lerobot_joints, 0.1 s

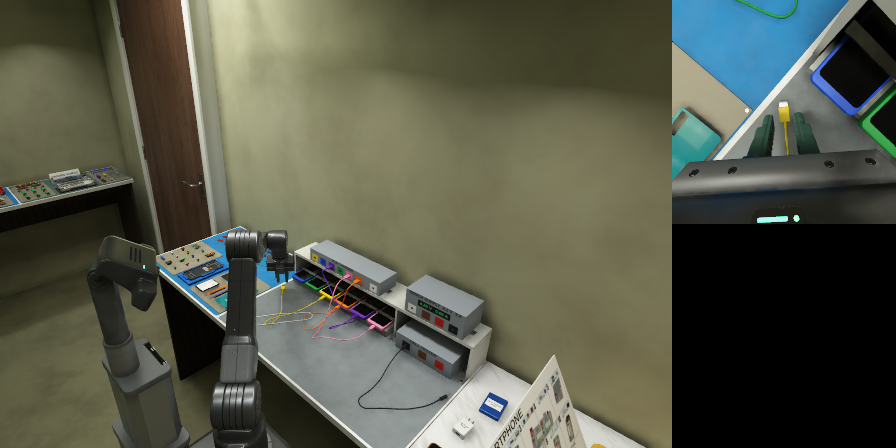R joints -46 50 57 0 58 1, 581 452 53, 18 18 -97, 72 -70 0, 24. Torso joints 324. Base. Camera -330 -733 1013, 65 63 -43, 70 -72 1
{"j1.pos": -46.4, "j2.pos": 49.8, "j3.pos": 56.7, "j4.pos": -0.2, "j5.pos": 58.5, "j6.pos": 0.5, "grip.pos": 22, "t1.pos": 324.2, "forward.pos": 0.0, "left.pos": 0.0, "turn_left.pos": 0.0}

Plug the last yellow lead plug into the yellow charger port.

{"j1.pos": -46.4, "j2.pos": 50.4, "j3.pos": 57.2, "j4.pos": -0.2, "j5.pos": 57.3, "j6.pos": 0.5, "grip.pos": 22, "t1.pos": 324.1, "forward.pos": 0.2, "left.pos": 0.0, "turn_left.pos": 0.0}
